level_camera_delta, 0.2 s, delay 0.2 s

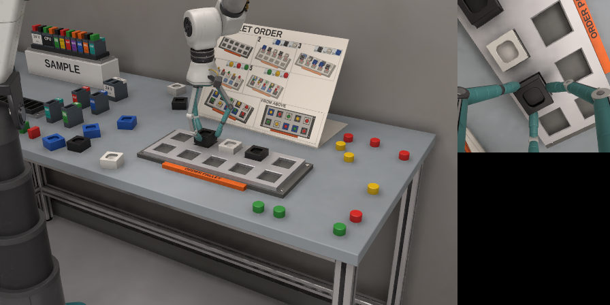R -75 625 1357, -1 100 1, -100 -1 3, 46, tips 0 -31 199, 23 13 198, -27 15 199. Base. Camera 675, -1 45 89, 100 2 0

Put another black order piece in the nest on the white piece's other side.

R499515500500501500485t500512497i489493497m515488495 B500500500
